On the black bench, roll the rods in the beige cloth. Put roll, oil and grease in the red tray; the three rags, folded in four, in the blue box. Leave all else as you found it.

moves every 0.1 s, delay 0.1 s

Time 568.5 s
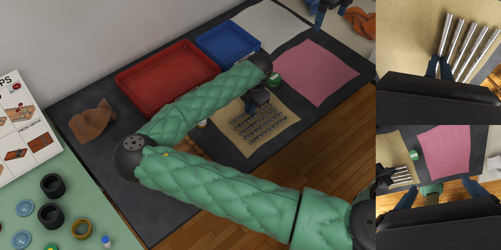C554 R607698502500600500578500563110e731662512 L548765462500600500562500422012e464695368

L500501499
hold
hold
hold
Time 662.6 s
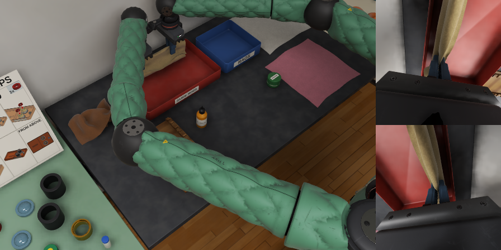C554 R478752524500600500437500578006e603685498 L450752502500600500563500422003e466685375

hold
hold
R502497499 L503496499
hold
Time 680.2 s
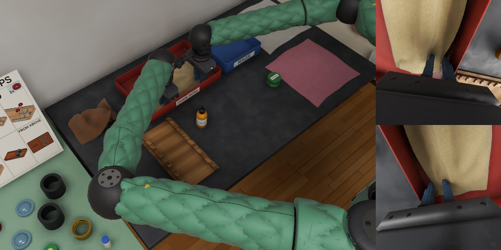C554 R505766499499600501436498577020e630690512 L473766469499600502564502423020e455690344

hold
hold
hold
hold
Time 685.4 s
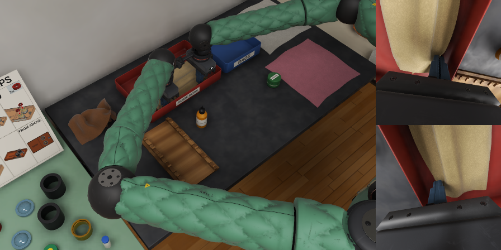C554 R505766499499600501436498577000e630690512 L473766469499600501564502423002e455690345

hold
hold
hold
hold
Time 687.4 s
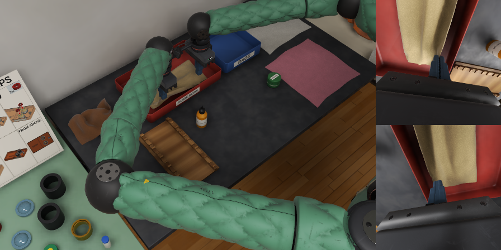C554 R504755500500600500437500578000e630685513 L472755471500600500563500422002e455684345

R501495500 L500496500
L501497500
hold
hold
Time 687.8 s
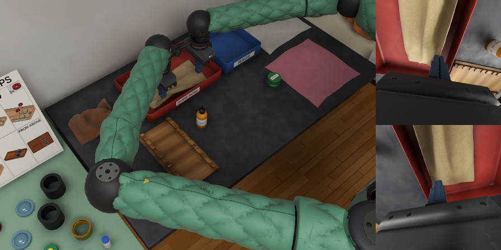C554 R503753500500600500437500578000e629684513 L472754471500600500563500422002e455684345

hold
R500500498499501499526
R499502495497501498500
R496504491495500497500
R494506488494500495500
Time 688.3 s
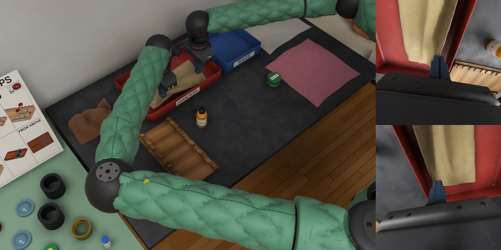C554 R503754499502600497438504578016e627686511 L472753471500600500563500422002e455684345

R495509487494500495500
R497511490496500497500
R500511494498500498500
R502510497
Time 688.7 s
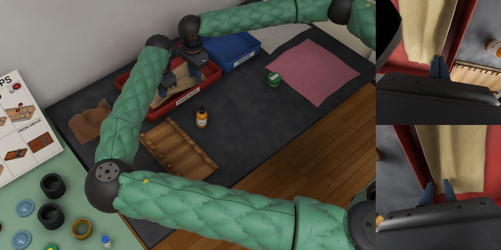C554 R500759494508599490438513577026e622690509 L472754471500600500563500422002e455684345

R502511498e493508495
R502510498
R502507498
R501504499
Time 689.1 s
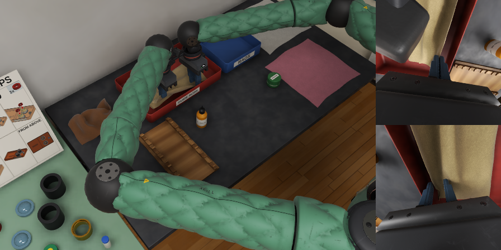C554 R500764493509599490438514577026e621691509 L472754471500600500563500422002e455684345

R501501499
hold
hold
hold
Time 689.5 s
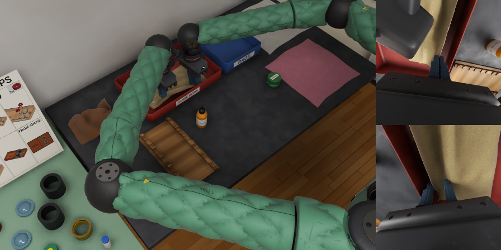C554 R500765493509599490438514577026e621692508 L472753471500600500563500422002e455684345

R501500500499500500497
R501500501
R501500501500500500497
R500500501
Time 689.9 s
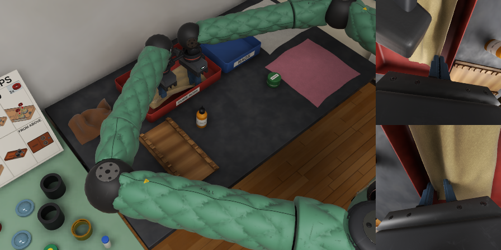C554 R500765493509599489438514577026e621692508 L472753471500600500563500422002e455684345

R500499501500500500497
hold
R501499501500500500497
R500499501
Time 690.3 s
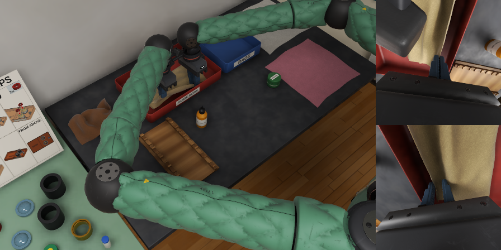C554 R500765494509599489438514577019e621692508 L472754471500600500563500422002e455684345

R500499501500500500497
hold
R501499500500499500497
R501499501
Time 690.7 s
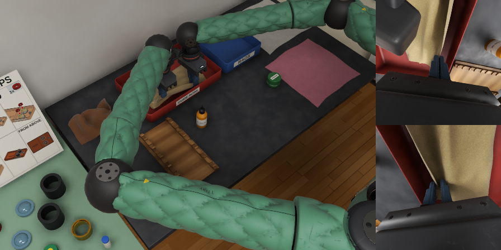C554 R499765494509599489438514577013e621692508 L472754471500600500563500422002e455684345

R501498500500500501497
hold
R501499500500500500497
hold
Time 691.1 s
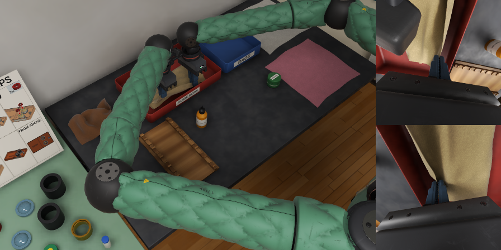C554 R499765494508599489438514577002e621692508 L472754471500600500563500422002e455684345

hold
hold
hold
hold
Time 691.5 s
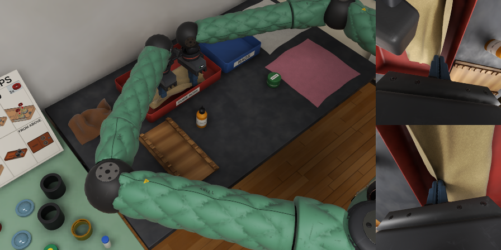C554 R499765495509599489438514577002e620692508 L472754471500600500563500422002e455684345

hold
hold
hold
R501497500 L501498500
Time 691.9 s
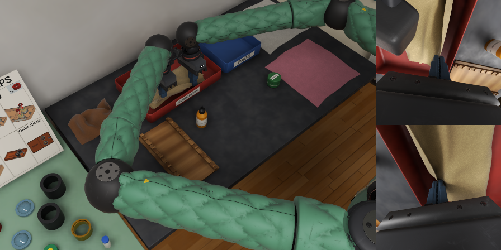C554 R499765495509599489438514577002e620692508 L472754471500600500563500422002e455684345

R501494500501500501500
R501490501502500502500 L501497500
R500487501503500502500 L501496500
R500485501503500503500 L501496500
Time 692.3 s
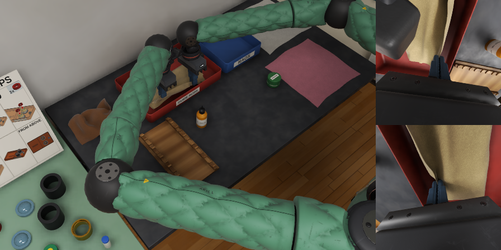C554 R499763495507599491437512577002e621691508 L472753471500600500563500422002e455684345

R500485502503500503500 L501496500
R500485502503500502500
R500485502503500502500e495492498 L501497501
R500485502503500503500e497493499 L501497501
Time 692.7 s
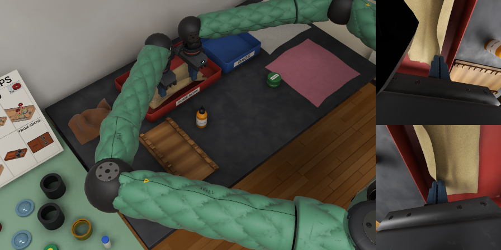C554 R498758495504600495437506578002e622688509 L471753471500600500563500422002e455684345

R500486502503500503500 L501496500
R500488501
R500492501501500501500 L501497500
R501497500
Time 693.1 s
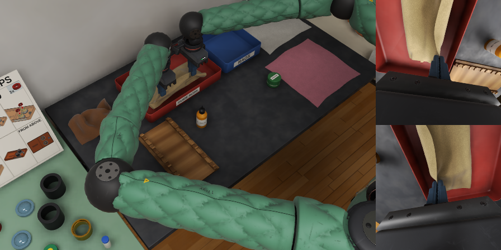C554 R498752496500600499437501578002e624683510 L471752471500600500563500422002e455684346

hold
hold
hold
hold
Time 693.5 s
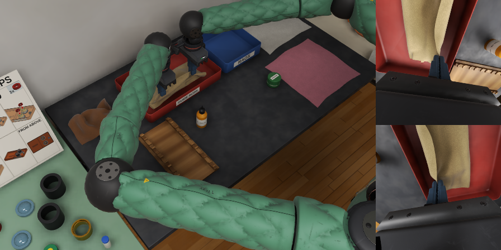C554 R498752497500600500437500578002e624683510 L471752471500600500563500422002e455684346

hold
hold
hold
R501497499 L502497499
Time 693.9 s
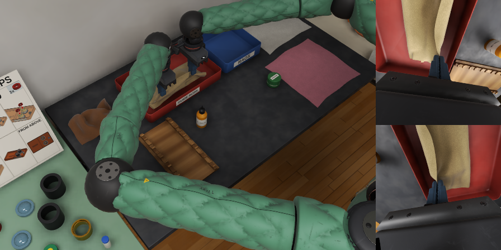C554 R498752497500600500437500578002e624683510 L471752471500600500563500422002e455684346

hold
R502495499 L502495499
R503494498 L503494498
R503494498 L503493498
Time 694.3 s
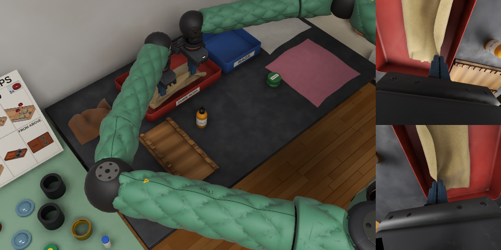C554 R498751496500600500437500578002e624683510 L471751471500600500563500422002e455683345

R503494498 L503494498
R503494498 L503494498
R503494498 L503494498
R503494498 L503494498
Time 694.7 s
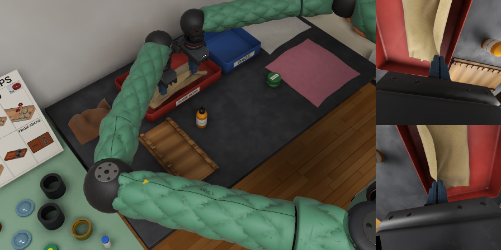C554 R498749496500600500437500578002e624682511 L472749470500600500563500422002e455682345

R503494498 L503494498
R503494498 L503494498
R503493498 L503494498
R503493498 L504494498
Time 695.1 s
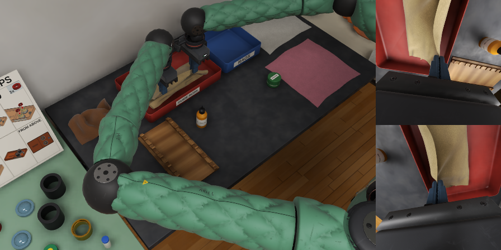C554 R499747495500600500437500578002e625681511 L473747469500600500563500422002e454682344

R503494498 L504494498
R503495498 L503495498
hold
hold
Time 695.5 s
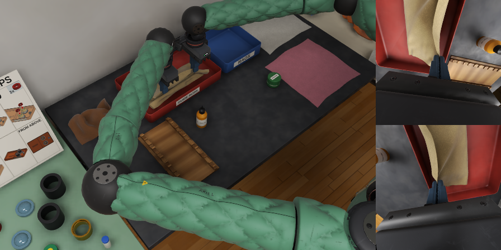C554 R500745494500600500437500578002e626680511 L473745469500600500563500422002e454681343

L501498500
hold
hold
hold
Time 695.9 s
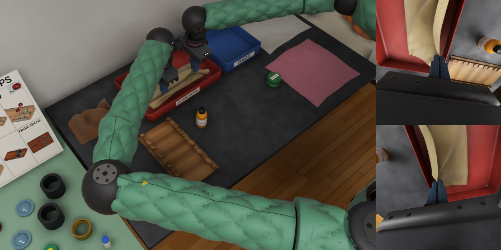C554 R500745494500600500437500578002e626680511 L473745469500600500563500422002e454681343

hold
hold
hold
hold
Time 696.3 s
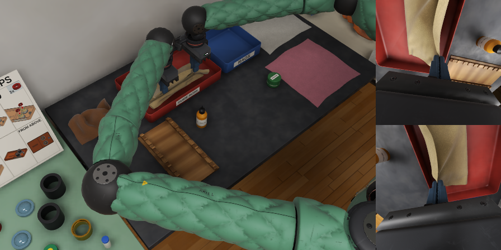C554 R500745494500600500437500578002e626680511 L473745469500600500563500422002e454681343

hold
hold
hold
hold
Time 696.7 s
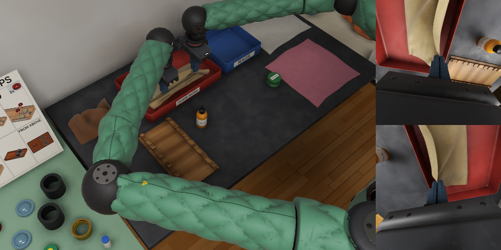C554 R500745494500600500437500578002e626680511 L473745469500600500563500422002e454681343

hold
hold
hold
hold
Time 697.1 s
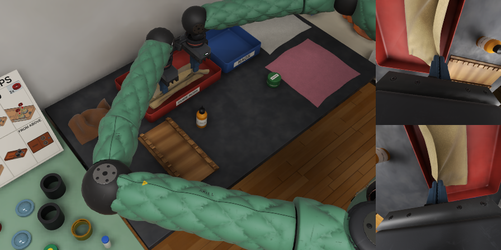C554 R500745494500600500437500578002e626680511 L473745469500600500563500422002e454681343

hold
hold
hold
hold
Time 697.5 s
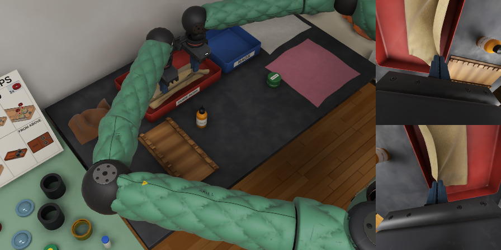C554 R500745494500600500437500578002e626680511 L473745469500600500563500422002e454681343

R502497499 L502498499
L503497499
R503497498 L503496498
R503496497 L504495497e501498504
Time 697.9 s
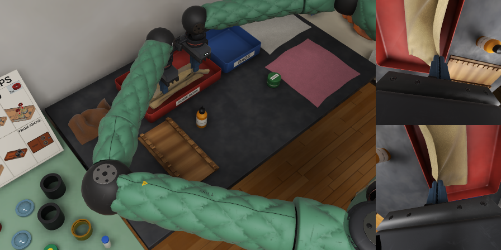C554 R500745494500600500437500578002e626680511 L474745468500600500563500422002e454681343

R503495497 L504495496e501498504
R503495498 L504495497e501501504
R504496498 L504496497e501503504
R504497498 L504495497e501504504
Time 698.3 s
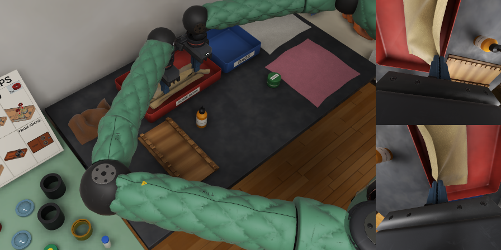C554 R500744493500600500437500578002e626680511 L475744467500600500563500422002e454679342

R503496497 L503495497
R503496497 L503496497
R503496497 L504495496
R504496497 L504495496
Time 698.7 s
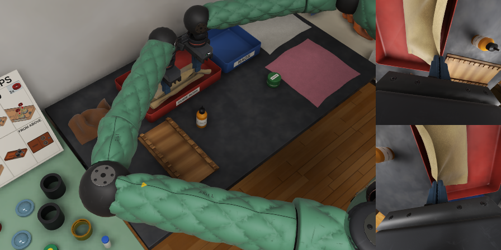C554 R501743492500600500437500578002e627680512 L476743466500600500563500422002e454679341

Re494499498
R502497499 L503497499
hold
R502498499
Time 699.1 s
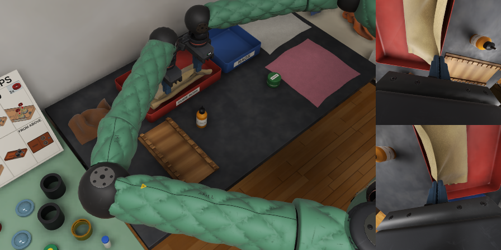C554 R502742491500600500437500578002e627678512 L476742465500600500563500422002e453679340

hold
hold
hold
hold
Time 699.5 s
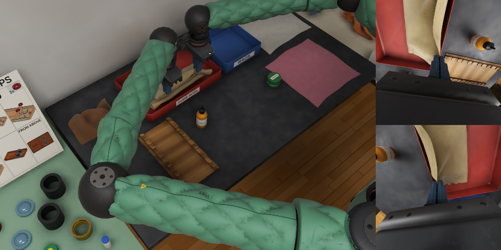C554 R502742491500600500437500578002e627678512 L476742465500600500563500422002e453679340

hold
hold
R502500499 L502500499
R503502498 L503503498
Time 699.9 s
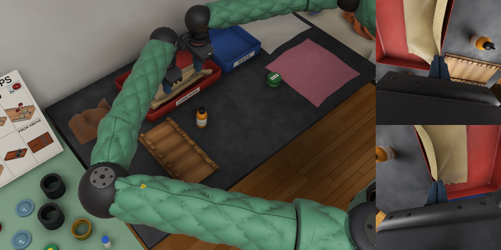C554 R502742491500600500437500578002e627678512 L476742465500600500563500422002e453679340

R504506496 L504507497
R505509495 L504509496
R506511494 L504511496
R506511495 L504511497
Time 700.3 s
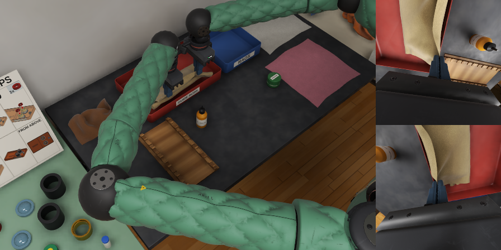C554 R503745490500600500437500578002e628680512 L477745464500600500563500422002e453680339

R505512495 L504512497
R504511496 L503511498
R503507498 L502508498
R503504498 L502504499
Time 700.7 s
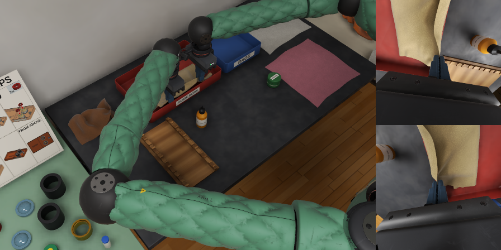C554 R505751488500600500437500578002e629683512 L478751462500600500563500422002e453684339

L502501499
hold
hold
hold
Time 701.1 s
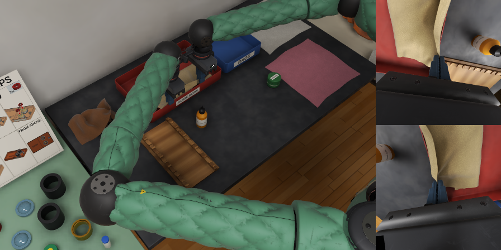C554 R505752487500600500437500578002e629684513 L478753462500600500563500422002e453684338

R501499500500500500512 L502498500500500500512
hold
hold
L501498500
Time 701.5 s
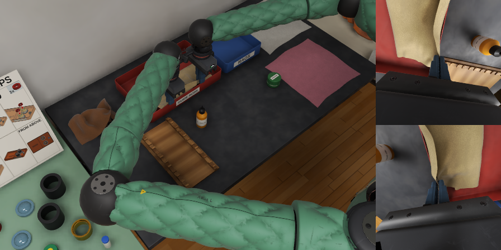C554 R505753487500600500437500578013e629684512 L479753462500600500563500422010e453684338

hold
hold
hold
hold
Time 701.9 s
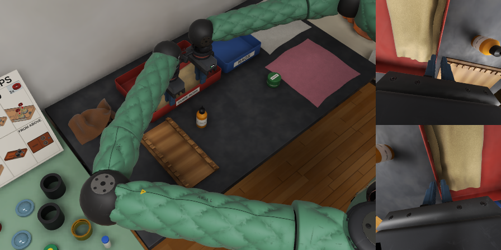C554 R505753487500600500437500578014e629684512 L478752462500600500563500422014e453684339

R502493500 L502494500
R501488500 L501489500e501496505
R499484502 L499484503
R497484505 L497482506
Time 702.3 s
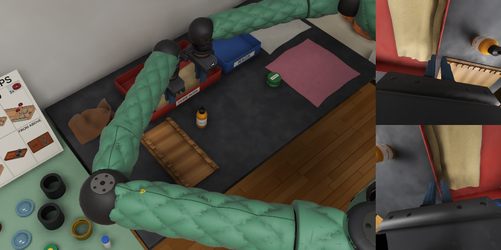C554 R505750488500600500437500578014e629682513 L478751462500600500563500422014e453683338

R493489511 L494488511
R490494514e487499494 L491494515
R491497512e487501494 L492498514
R494497509 L494498510
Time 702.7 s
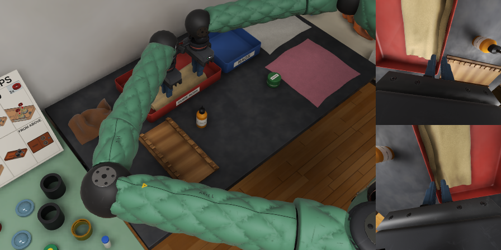C554 R502746492500600500437500578014e627680512 L475746467500600500563500422014e454681342

R498498505 L498498505
hold
hold
hold
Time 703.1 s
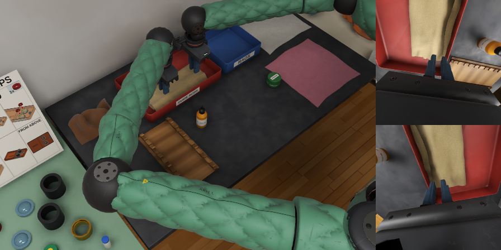C554 R499746494500600500437500578014e625680511 L473746470500600500563500422014e454681344

R500502501500500500486 L500501501500500500486
R499506502 L499505503
R497511504 L498511506
R496515507 L496516508
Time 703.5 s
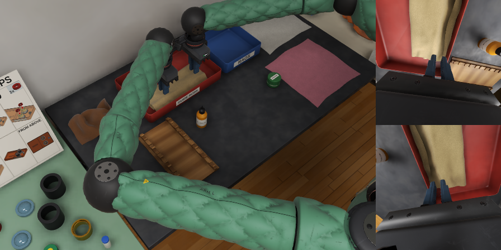C554 R499747495500600500437500578002e625681511 L473747470500600500563500422004e455682345

R495518507 L495518508
R495518507 L496517507
R497514505 L498513505
R500510502 L500510503
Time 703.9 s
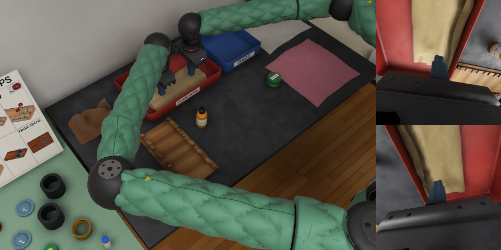C554 R496756498501600500437501578000e622686509 L470755474500600500563499422000e456686348

R501508501 L501507501
R502507500e493506496 L501507500
R501506500 L501506500e503504509
R501505500 L501506500
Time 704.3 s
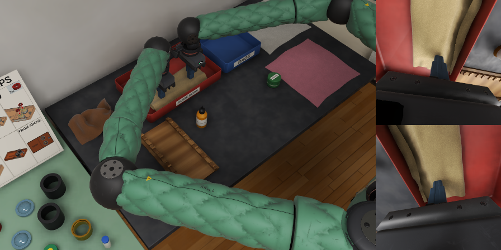C554 R496760499500600500437500578000e622687509 L470760475500600500563500422000e456689349

R501504499 L501503500
R502503499 L502503499
hold
R502502500 L501502499
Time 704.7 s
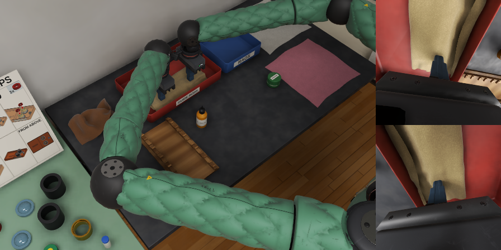C554 R496762499500600500437500578000e621688509 L470762475500600500563500422000e456688350

hold
hold
hold
hold
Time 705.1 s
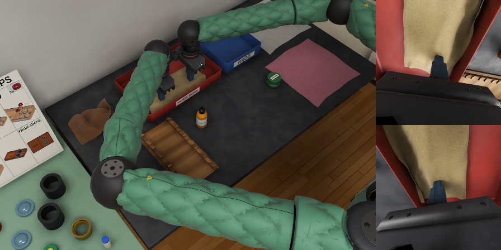C554 R496763499500600500437500578000e621688509 L470763475500600500563500422000e456689350

hold
hold
hold
hold
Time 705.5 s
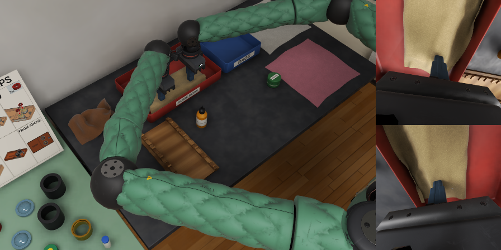C554 R496763499500600500437500578000e621688509 L470763475500600500563500422000e456689350

hold
hold
hold
hold
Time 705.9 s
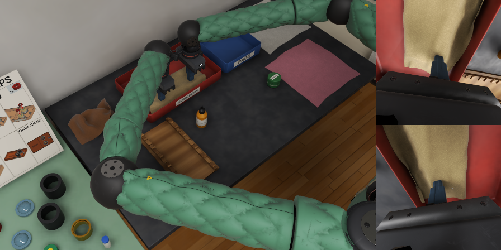C554 R496763499500600500437500578000e621688509 L470763475500600500563500422000e456689350

hold
L501499500
R501500500
R500500501 L501499501
